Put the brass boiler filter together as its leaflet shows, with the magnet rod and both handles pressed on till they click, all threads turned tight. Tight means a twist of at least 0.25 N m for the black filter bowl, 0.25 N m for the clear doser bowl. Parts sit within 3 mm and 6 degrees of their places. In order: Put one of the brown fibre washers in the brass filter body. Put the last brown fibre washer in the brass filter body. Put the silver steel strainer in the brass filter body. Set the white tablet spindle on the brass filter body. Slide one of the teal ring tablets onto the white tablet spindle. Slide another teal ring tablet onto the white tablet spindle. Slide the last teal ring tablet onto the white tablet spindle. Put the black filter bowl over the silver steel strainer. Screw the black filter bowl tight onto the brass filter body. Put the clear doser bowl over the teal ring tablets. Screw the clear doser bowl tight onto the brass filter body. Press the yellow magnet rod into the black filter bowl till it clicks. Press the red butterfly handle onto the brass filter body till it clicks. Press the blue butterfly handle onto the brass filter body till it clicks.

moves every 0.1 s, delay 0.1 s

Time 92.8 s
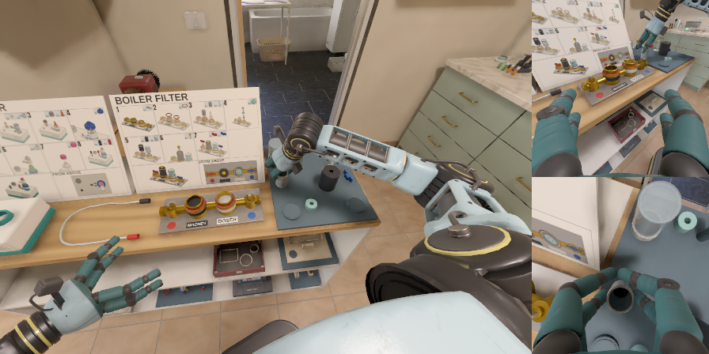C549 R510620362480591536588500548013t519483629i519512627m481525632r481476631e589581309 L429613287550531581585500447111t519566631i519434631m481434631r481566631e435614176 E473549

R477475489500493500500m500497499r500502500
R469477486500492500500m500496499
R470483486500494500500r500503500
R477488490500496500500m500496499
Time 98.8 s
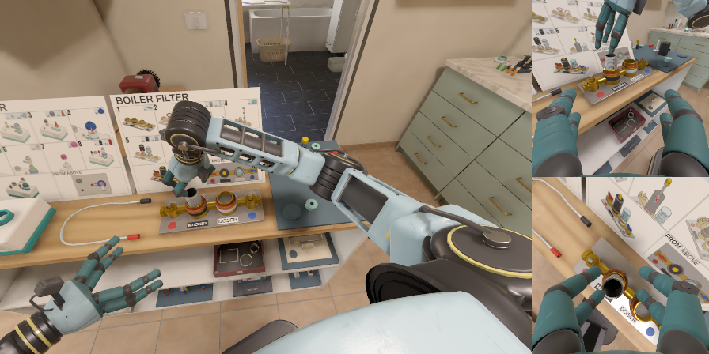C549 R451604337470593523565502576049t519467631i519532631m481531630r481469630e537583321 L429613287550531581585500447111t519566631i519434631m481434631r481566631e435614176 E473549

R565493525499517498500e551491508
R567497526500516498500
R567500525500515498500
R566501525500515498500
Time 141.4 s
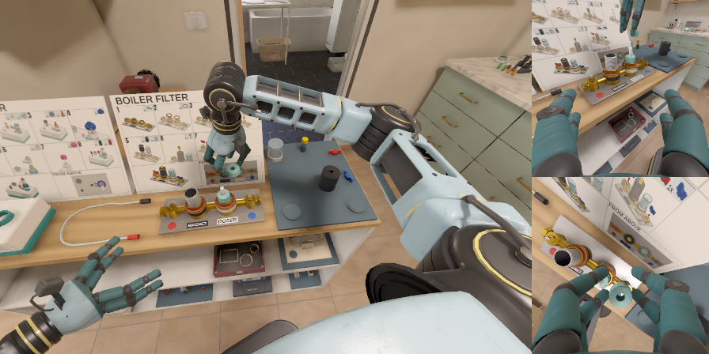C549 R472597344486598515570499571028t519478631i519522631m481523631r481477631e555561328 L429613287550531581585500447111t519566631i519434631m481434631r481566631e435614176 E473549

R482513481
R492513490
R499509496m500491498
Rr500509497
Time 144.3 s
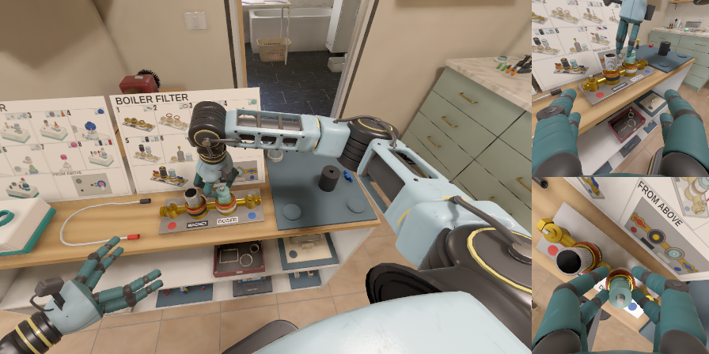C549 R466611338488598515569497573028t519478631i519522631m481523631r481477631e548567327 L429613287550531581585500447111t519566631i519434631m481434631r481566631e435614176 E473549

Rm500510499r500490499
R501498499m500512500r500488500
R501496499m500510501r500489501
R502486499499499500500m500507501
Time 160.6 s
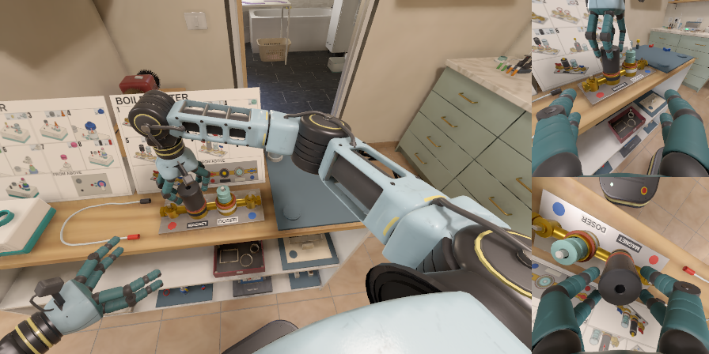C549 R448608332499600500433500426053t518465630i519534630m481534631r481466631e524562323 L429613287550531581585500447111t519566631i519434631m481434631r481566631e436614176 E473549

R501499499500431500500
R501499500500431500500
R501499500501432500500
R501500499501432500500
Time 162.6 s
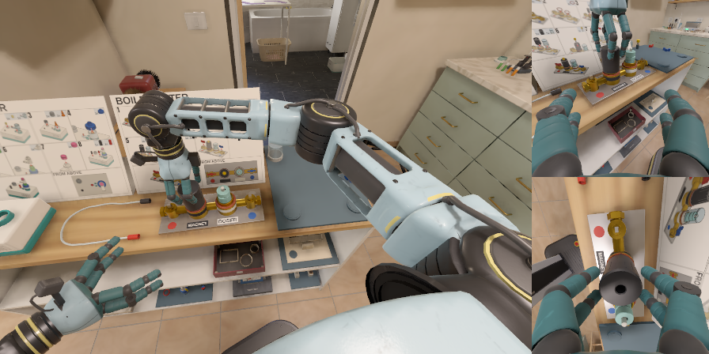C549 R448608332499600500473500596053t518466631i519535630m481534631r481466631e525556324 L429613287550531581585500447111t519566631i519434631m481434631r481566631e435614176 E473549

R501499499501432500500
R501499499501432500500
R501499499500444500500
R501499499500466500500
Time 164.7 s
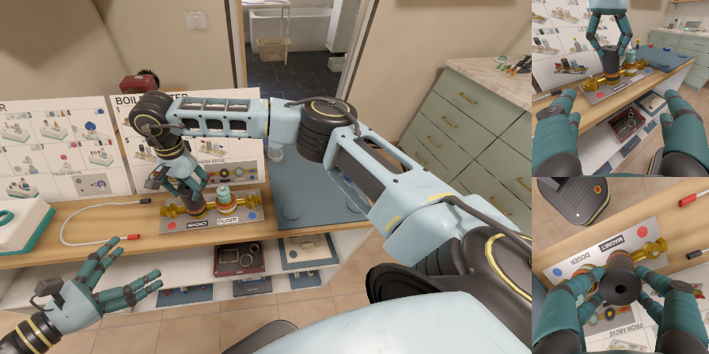C549 R448608332499600500405499530038t519473630i519527631m481527630r481473631e525555324 L429613287550531581585500447111t519566631i519434631m481434631r481566631e436614176 E473549

R501499499500565500500
R501499499500568500500
R501499499500569500500
R501499499500569501500
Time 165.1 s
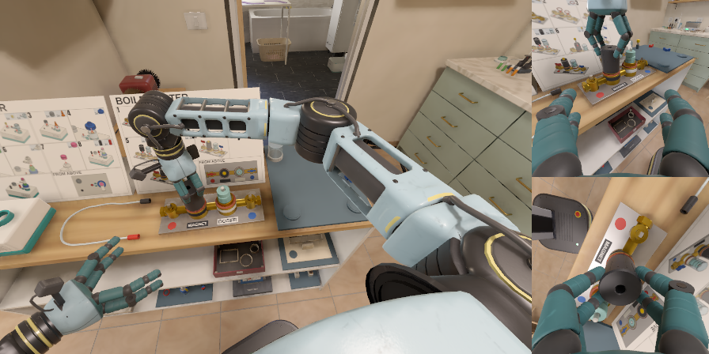C549 R448608332500600500447500585038t519473630i519527631m481527630r481473631e525556324 L429613287550531581585500447111t519566631i519434631m481434631r481566631e436614176 E473549

R501499499500569501500
R501499499499568501500e499505500
R501499499499568500500
R501499499499568500500
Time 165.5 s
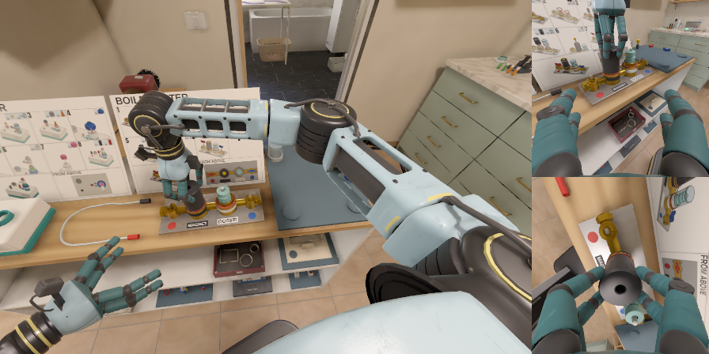C549 R448608332499600500536500593038t519473630i519527631m481527630r481473631e525557324 L429613287550531581585500447111t519566631i519434631m481434631r481566631e435614176 E473549

R501499499500569500500
R501499499500569500500
R501499499500569501500
R501499499500568501500
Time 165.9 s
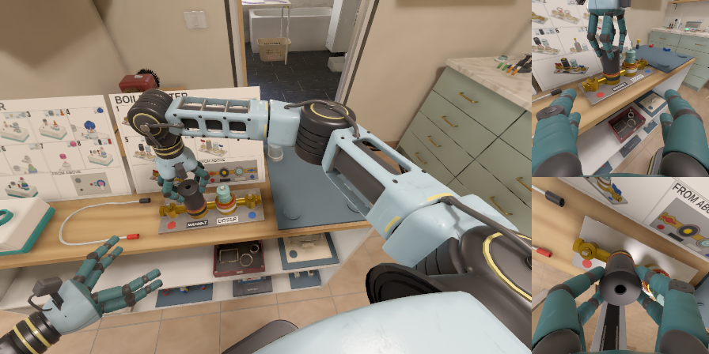C549 R448607332500600500589500546038t519473630i519527631m481527630r481473631e525557324 L429612287550531581585500447111t519566631i519434631m481434631r481566631e435614176 E473549

R501499499500568501500
R501499499499569500500
R501499499499569500500
R501499499500569500500e498507498
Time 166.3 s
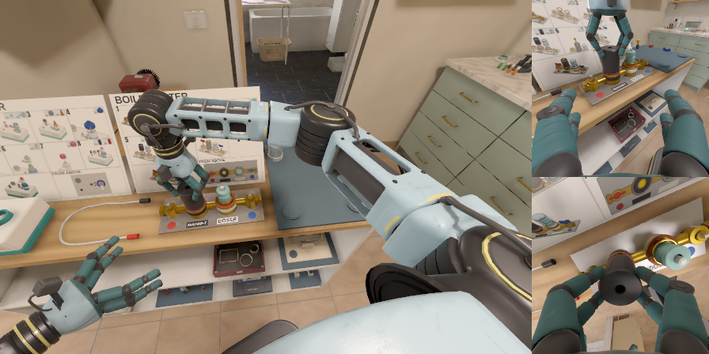C549 R448607332500600500594500465038t519473630i519527631m481527630r481473631e525558324 L429612287550531581585500447111t519566631i519434631m481434631r481566631e435614176 E473549

R501499499500568500500
R501499499500568501500
R501499499500568501500
R501499499500569500500
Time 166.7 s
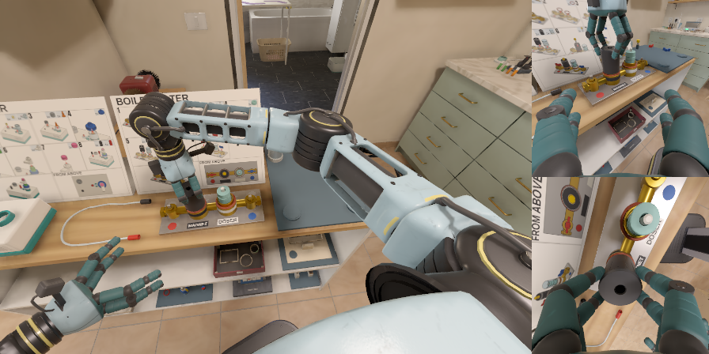C549 R448609332499600500528500404038t519473630i519527631m481527630r481473631e524561323 L429613287550531581585500447111t519566631i519434631m481434631r481566631e436614176 E473549

R501499499500569500500
R501499499500569500500
R501499499500568501500
R501499499500568501500
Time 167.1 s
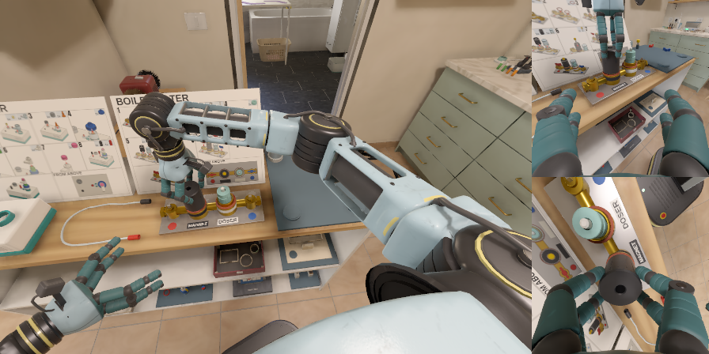C549 R448609332500600500457500410038t519473630i519527631m481527630r481473631e524562323 L429613287550531581585500447111t519566631i519434631m481434631r481566631e436614176 E473549

R501499499500569500500
R501499499500556500500
R501499499500534500500
hold
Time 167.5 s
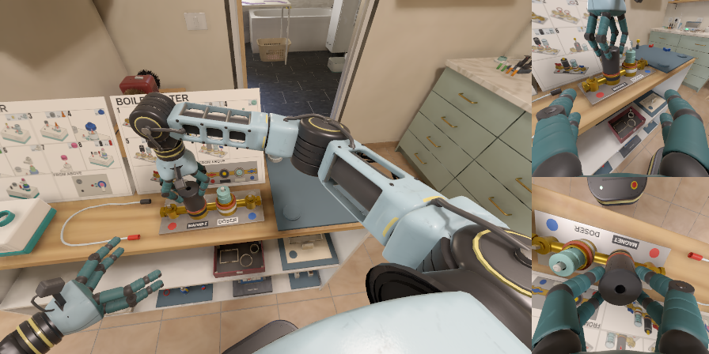C549 R448609332500600500406500467038t519473630i519527631m481527630r481473631e524564323 L429613287550531581585500447111t519566631i519434631m481434631r481566631e436614176 E473549

R501499500500504500500
hold
hold
hold
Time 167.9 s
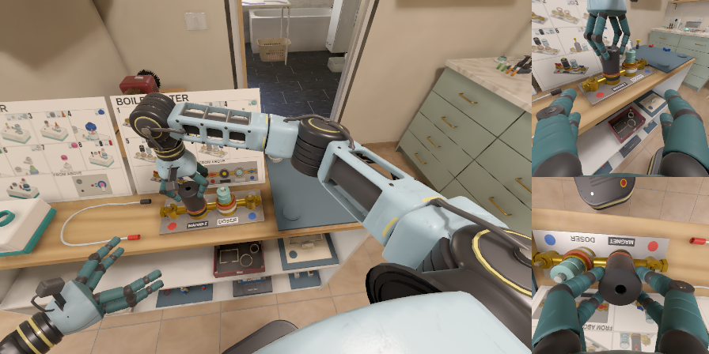C549 R448609332500600500402500479038t519473630i519527631m481527630r481473631e524564323 L429613287550531581585500447111t519566631i519434631m481434631r481566631e436614176 E473549

R501498499t500507498i500489497m500488497r500512497
Rt500501500i500499500m500501500r500500501
Rt500498500i500502500m500502500r500498500
R501499499500496500500t500496500i500504500m500504500r500496500
R501500499500477500500t500495500i500505500m500505500r500495499
R501500500500455500500t500495500i500505500m500505500r500495499
R501500500500439500500r500497500
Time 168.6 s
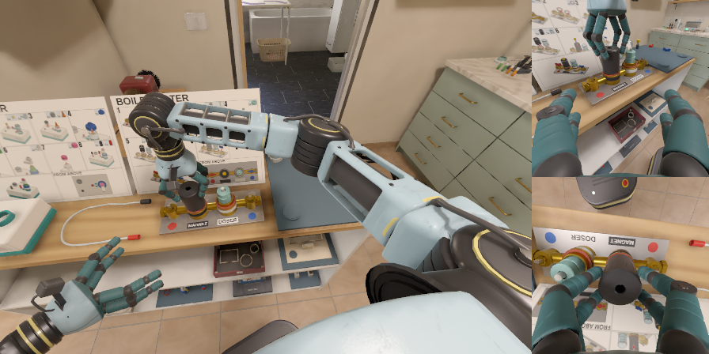C549 R448609332500600500406500465048t519468630i519532631m481532631r481468631e524564323 L429613287550531581585500447111t519566631i519434631m481434631r481566631e436614176 E473549

R501499500500433500500
R501499499500432500500
R501499499501432500500
R501500499501432500500
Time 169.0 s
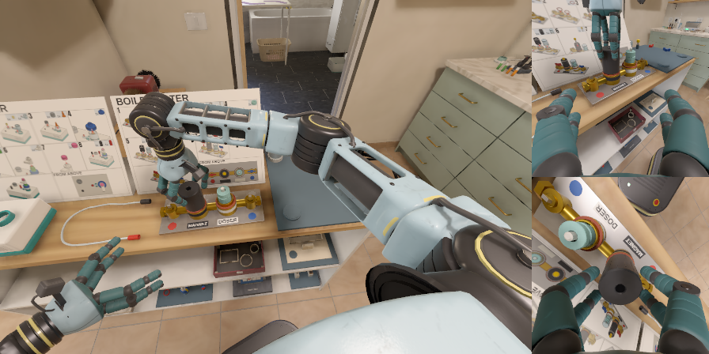C549 R448609332500600500450500413053t519465630i519534631m481534631r481465631e524562323 L429614287550531581585500447111t519566631i519434631m481434631r481566631e436614176 E473549

R501499499501432500500
R501499499500432500500
R501499500500431500500
R501500500500431500500
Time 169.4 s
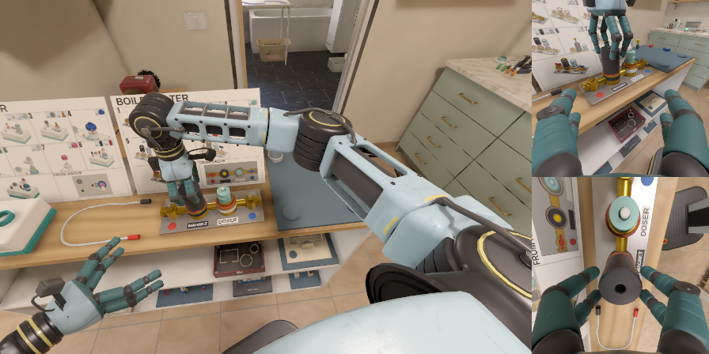C549 R448609332500600500530500404053t519465630i519534631m481534631r481465631e524561324 L429613287550531581585500447111t519566631i519434631m481434631r481566631e436614176 E473549

R501499499500431500500
R502499499501432500500
R502499499501432500500
R501499499500432501500
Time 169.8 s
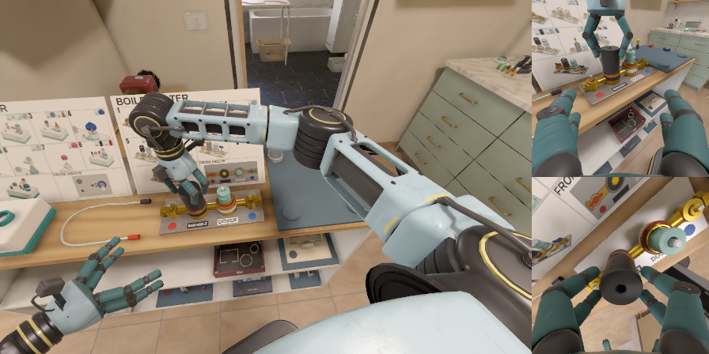C549 R448609332500600500591500457053t519465630i519534631m481534631r481465631e524559324 L429613287550531581585500447111t519566631i519434631m481434631r481566631e436614176 E473549

R501500500500432500500
R501500500500432500500
R501500500501432500500
R501499499500431500500
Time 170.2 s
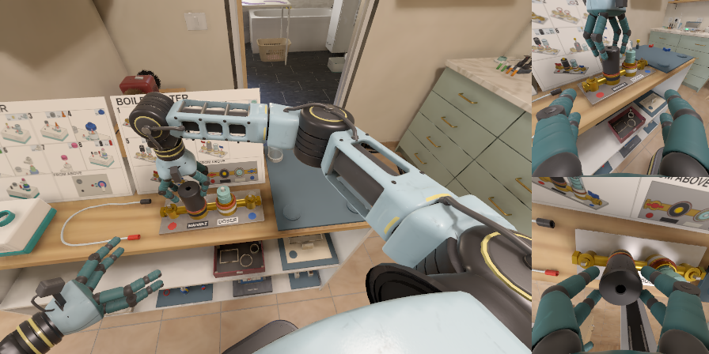C549 R448609332500600500588500547053t519465630i519534631m481534631r481465631e524558324 L429613287550531581585500447111t519566631i519434631m481434631r481566631e436614176 E473549

R501499499500431500500
R501499499500431500500
R501499500500432500500
R502499500500432500500
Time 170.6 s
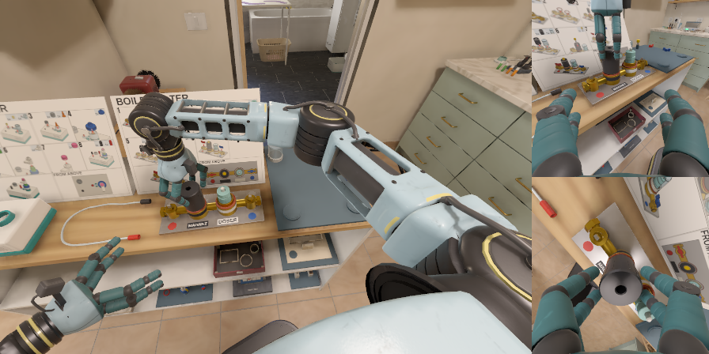C549 R448609332500600500535500594053t519465630i519534631m481534631r481465631e524557324 L429613287550531581585500447111t519566631i519434631m481434631r481566631e436614176 E473549

R502499500500432500500
R501500499500432500500
R501500499500432500500
R501500499500432500500
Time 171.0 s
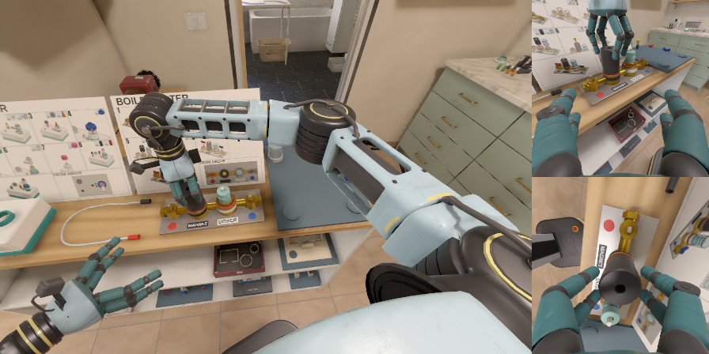C549 R448609332500600500455500589053t519465630i519534631m481534631r481465631e525556324 L429613287550531581585500447111t519566631i519434631m481434631r481566631e436614176 E473549

R501499500500435500500
R501499500500454500500
hold
hold
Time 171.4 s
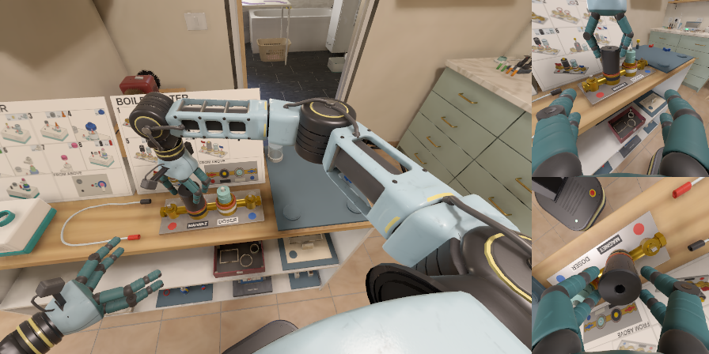C549 R448609332500600500406500534053t519465630i519534631m481534631r481465631e525556324 L429613287550531581585500447111t519566631i519434631m481434631r481566631e436614176 E473549

hold
hold
R501499499500500501500t500505500i500495500m500495500r500505500
hold
Rr500505500
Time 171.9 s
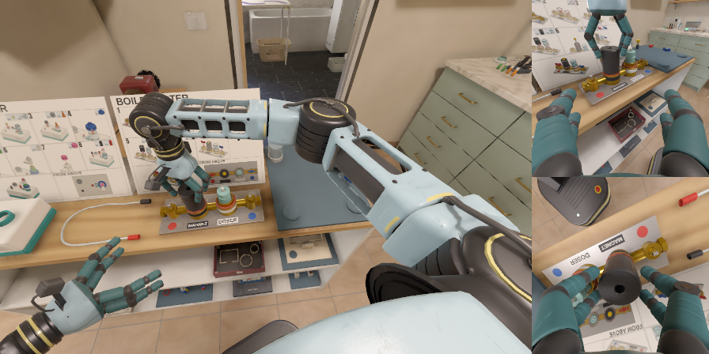C549 R448609332499600500404499528048t519468630i519532631m481533631r481467631e525556324 L429613287550531581585500447111t519566631i519434631m481434631r481566631e436614176 E473549

Rt500504500i500495500m500496500r500505500
Rt500502500m500496500r500505499
Rt500508499i500487498m500487498r500514497
Rt500514497i500478494m500478494r500523493
Rt500515496i500477492m500477493r500525492
R501500499500504500500
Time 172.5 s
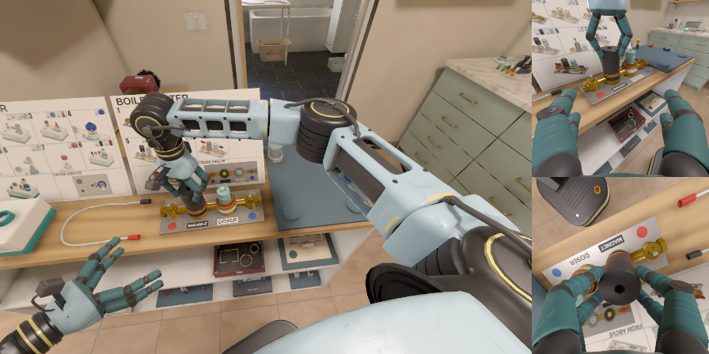C549 R448609332499600500404499528038t519472631i519527631m481527631r481471631e525556324 L429613287550531581585500447111t519566631i519434631m481434631r481566631e436614176 E473549

R501500500500523500500
R501499500500545500500i500479493
R501499500500561500500
R501500499500567500500
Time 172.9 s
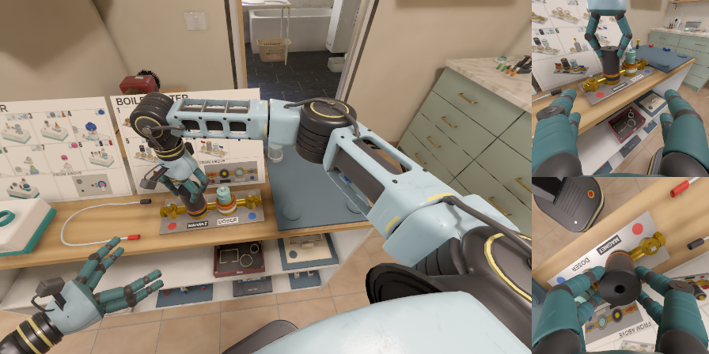C549 R448609332499600500413499549037t519473630i519526631m481527631r481472631e525556324 L429613287550531581585500447111t519566631i519434631m481434631r481566631e436614176 E473549

R501500499499568500500e499507499
R501500499499568500500
R501500499500568501500
R501499499500568500500
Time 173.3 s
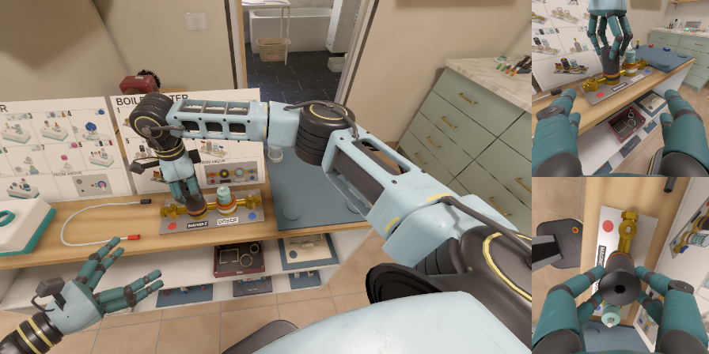C549 R448609332500600500476500597037t519473630i519526631m481527631r481472631e524558324 L429613287550531581585500447111t519566631i519434631m481434631r481566631e436614176 E473549

R501499499500569501500
R501500499499569501500
R501500499500569501500
R501500499499568500500
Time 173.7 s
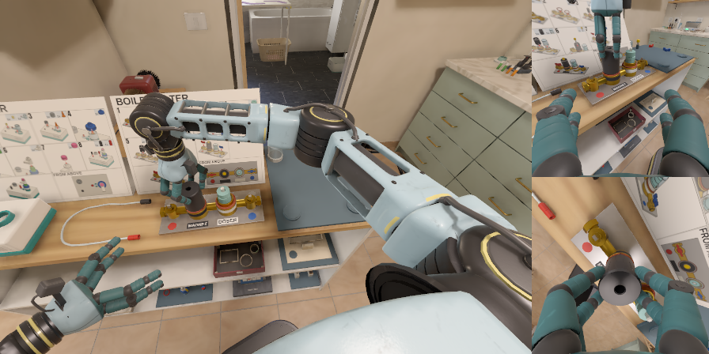C549 R448609332499600500555500583037t519473630i519526631m481527631r481472631e525558324 L429614287550531581585500447111t519566631i519434631m481434631r481566631e436614176 E473549

R501499499499568500500
R500499499499568500500
R500500499500569501500
R500500499500569501500
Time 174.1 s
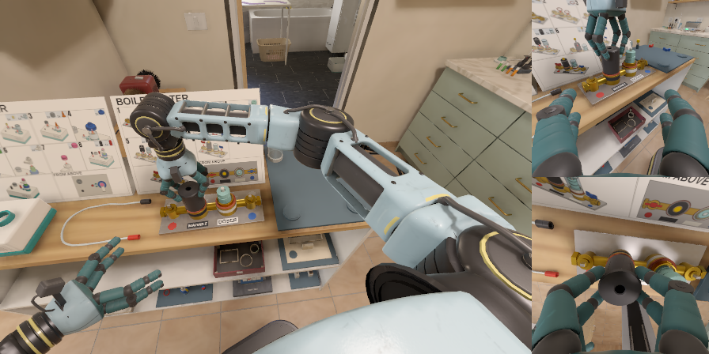C549 R448609332500600500600500506037t519473630i519527631m481527631r481472631e524560324 L429614287550531581585500447111t519566631i519434631m481434631r481566631e436614176 E473549

R500500499500569501500
R500499499500568500500
R500499499500568500500
R500500499500568500500
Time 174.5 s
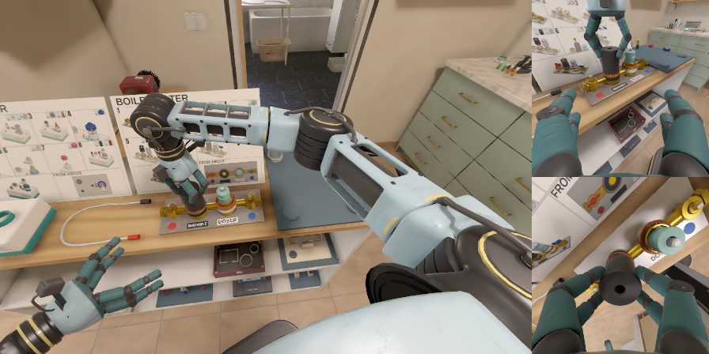C549 R448609332500600500578500438037t519473630i519527631m481527631r481472631e524560324 L429613287550531581585500447111t519566631i519434631m481434631r481566631e435614176 E473549

R500500499500569501500
R500499500500569501500
R500499500500569500500
R500500500500568500500
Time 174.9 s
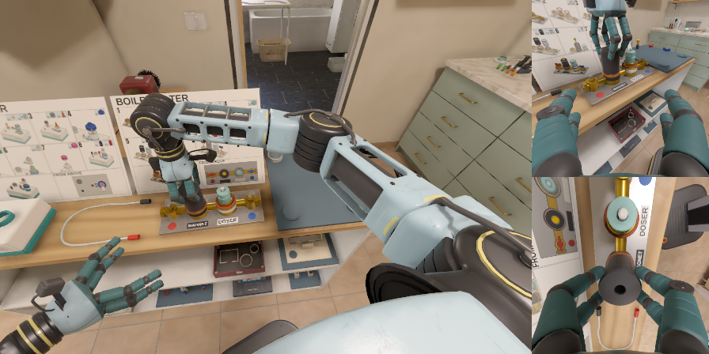C549 R448609332499600500507500400037t519473630i519527631m481527631r481472631e524562324 L429613287550531581585500447111t519566631i519434631m481434631r481566631e435614176 E473549

R500500500500568500500
R501500500500568500500
R501499500500569500500
R501499500500565500500
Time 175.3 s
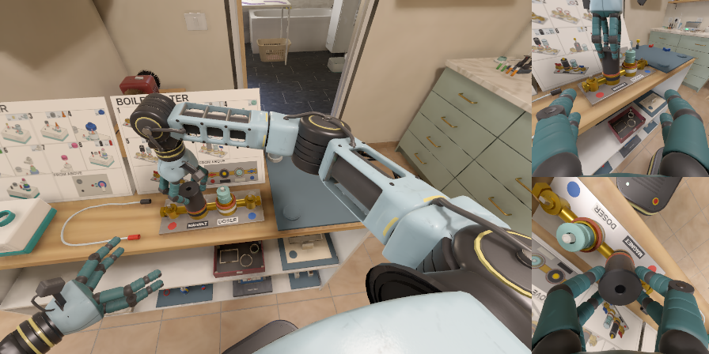C549 R448609332500600500425500434037t519473630i519527631m481527631r481472631e524563323 L429614287550531581585500447111t519566631i519434631m481434631r481566631e436614176 E473549

R501499500500546500500
hold
hold
hold
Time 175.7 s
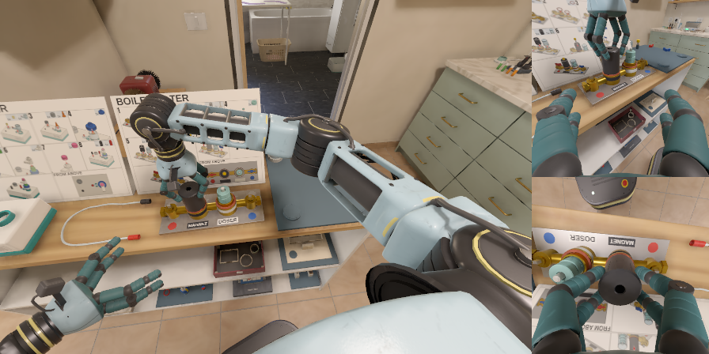C549 R448609332500600500402500479037t519473630i519527631m481527631r481472631e524564323 L429613287550531581585500447111t519566631i519434631m481434631r481566631e436614176 E473549

Ri501478493m501478493r501524493
Rt499510498i501483495m501483495r501518495
Rt500503500i500494499m500494499r500506499
Rt500499500i500501500m500501500r500499500
Rt500497500i500503500m500503500r500497500
R501500500500497500500t500496500i500504500m500505500r500495500
R501500500500479500500
R501500499500459500500i500503500r500498500
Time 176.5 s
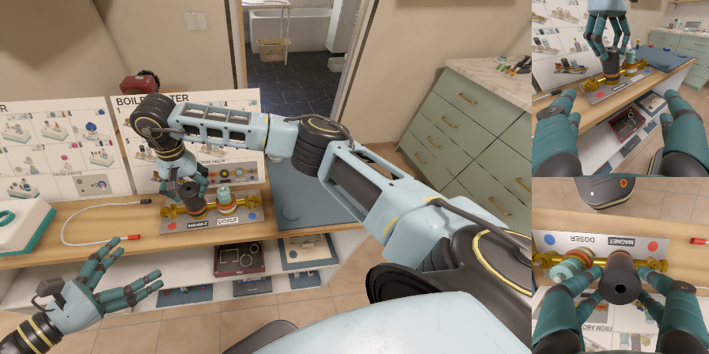C549 R448609332500600500403500477046t520469631i519531631m481531631r481468631e524564323 L429614287550531581585500447111t519566631i519434631m481434631r481566631e436614176 E473549

R501499499501444500500t500499500
R501499499501438500500t499498500i500502500m500501500
R501499499500436500500i500502500m500501500r500499500
R501499499500436500500
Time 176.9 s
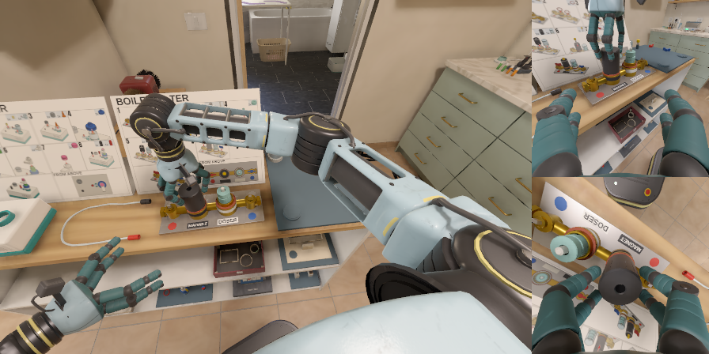C549 R448609332500600500430500429049t519467631i519533631m481533631r481466631e524563323 L429614287550531581585500447111t519566631i519434631m481434631r481566631e436614176 E473549

R501500499500436500500m500501500
R501499499500436500500
R501499499501436500500
R501499500501436500500
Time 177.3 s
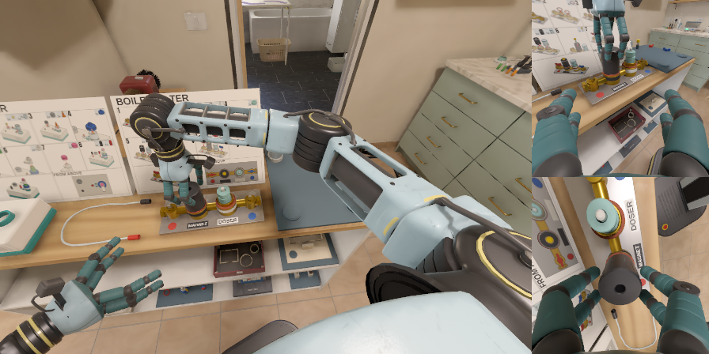C549 R448609332500600500509500400052t519466631i519534631m481534631r481466631e524561324 L429614287550531581585500447111t519566631i519434631m481434631r481566631e436614176 E473549

R501499499501436500500
R502500499500437500500
R502500499500437500500
R501499500500437500500
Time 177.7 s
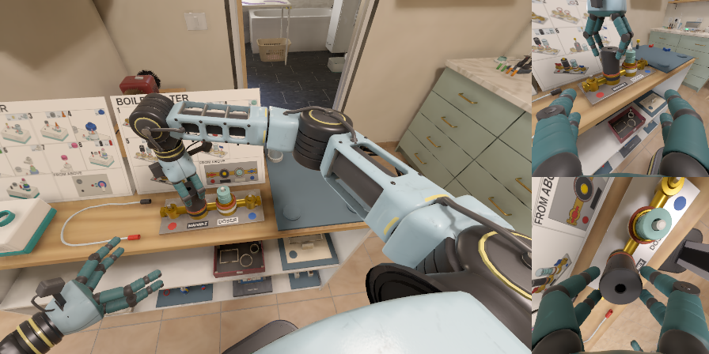C549 R448609332500600500576500435052t519466631i519534631m481534631r481466631e524560324 L429614287550531581585500447111t519566631i519434631m481434631r481566631e436614176 E473549

R501499500500436500500
R501499500500436500500
R501500499500436501500
R501499499501436501500
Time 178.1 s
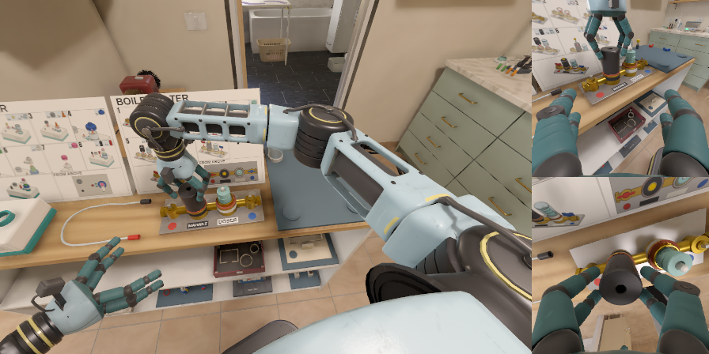C549 R448609332500600500600500506052t519466631i519534631m481534631r481466631e524558324 L429614287550531581585500447111t519566631i519434631m481434631r481566631e436614176 E473549

R501499499501436501500
R502499500501436500500
R502499500500437500500
R501499500500437500500
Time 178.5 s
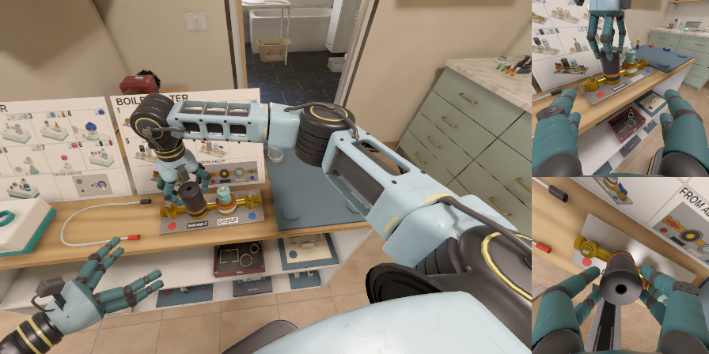C549 R448609332499600500567500574052t519466631i519534631m481534631r481466631e525558324 L429614287550531581585500447111t519566631i519434631m481434631r481566631e436614176 E473549

R501500499500437500500
R501500499501436500500
R501500499501436500500
R501499500500440500500
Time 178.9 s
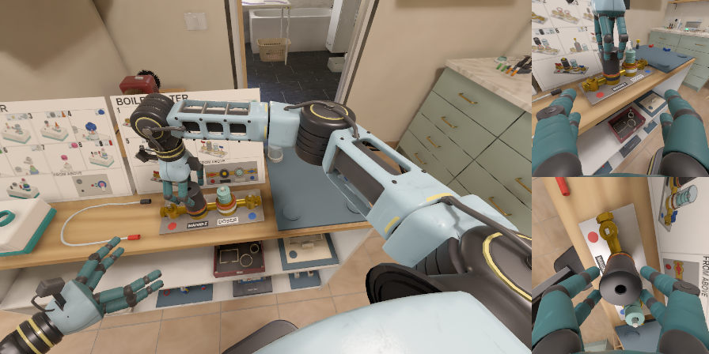C549 R448609332499600500507500600052t519466631i519534631m481534631r481466631e525557324 L429614287550531581585500447111t519566631i519434631m481434631r481566631e436614176 E473549

R501499500500458500500
R501499500500478500500
hold
hold
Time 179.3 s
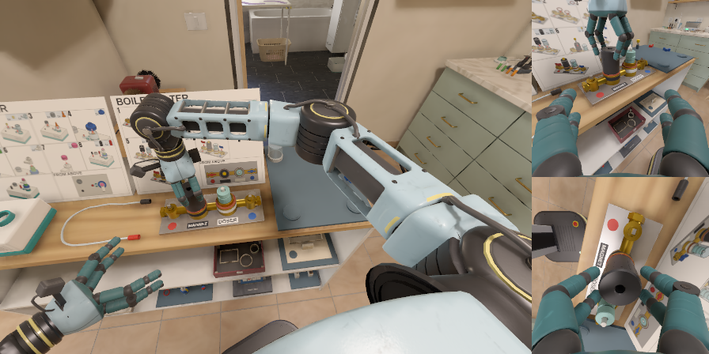C549 R448609332499600500453500588052t519466631i519534631m481534631r481466631e525557324 L429614287550531581585500447111t519566631i519434631m481434631r481566631e436614176 E473549

hold
Rt500505500i500495500m500495500r500505500
hold
Rr500505500
Rt500504500i500496500m500496500r500505500
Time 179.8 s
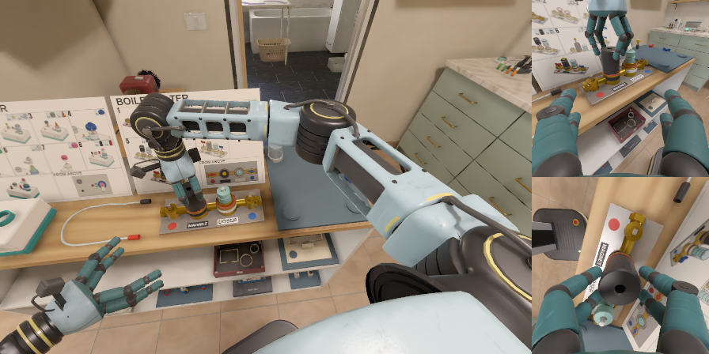C549 R448609332499600500452500587044t519470631i519530631m481530631r481469631e525556324 L429614287550531581585500447111t519566631i519434631m481434631r481566631e436614176 E473549

Rt500505500i500492499m500492499r500509499
Rt500511498i500483496m500482496r500517496
R501500499500504500500t500515495i500476492m500475492r500524492
R501500499500522500500
R501500499500543500500t500514496i500478493
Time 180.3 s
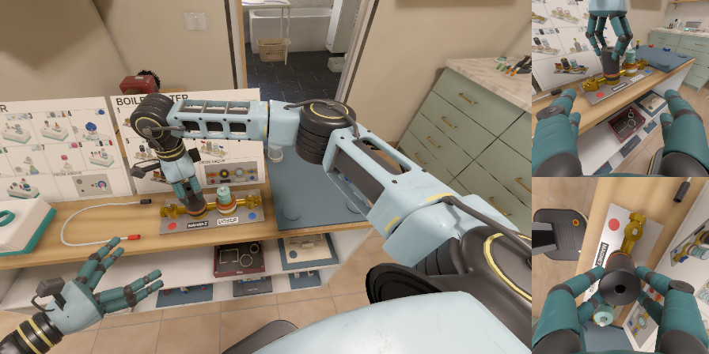C549 R448609332500600500454500589037t519473630i519527630m481527631r481472631e525557324 L429614287550531581585500447111t519566631i519434631m481434631r481566631e436614176 E473549

R501499499500559500500m500478493
R501499499500565501500e500505500
R501499499500566501500
R501499499499566501500
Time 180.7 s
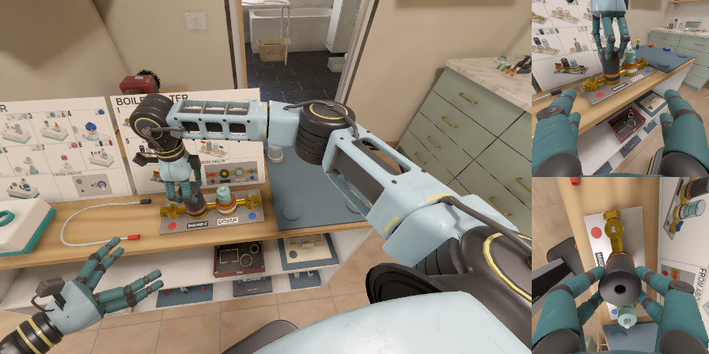C549 R448609332500600501511499599037t519473630i519527630m481527631r481473631e525557324 L429613287550531581585500447111t519566631i519434631m481434631r481566631e436614176 E473549

R501499499499566500500
R501499499499566500500
R501499499500567500500
R501499499500565501500
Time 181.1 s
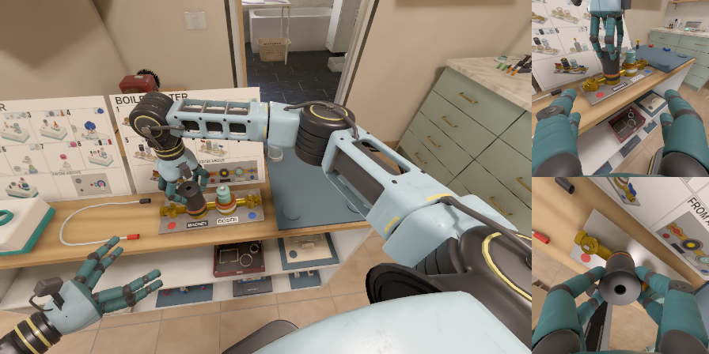C549 R448609332500600500579500562037t519473630i519527630m481527631r481473631e525558324 L429613287550531581585500447111t519566631i519434631m481434631r481566631e435614176 E473549

R501499499500559501500
R501499499500550501500
R500499499500539500500
R500499499500530500500
